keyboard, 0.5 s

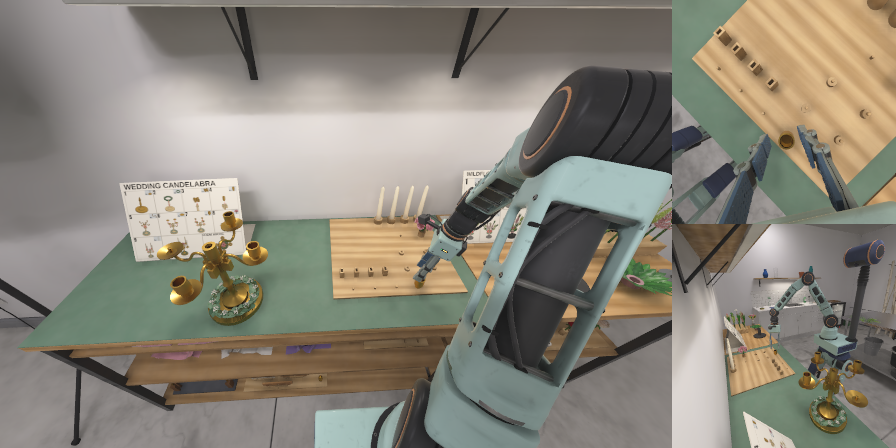R 276 579 461, -19 98 10, 46 0 89, 48. Base. Camera 677, 0 64 77, 100 0 0

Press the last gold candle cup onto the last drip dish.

> d10 f5 s4
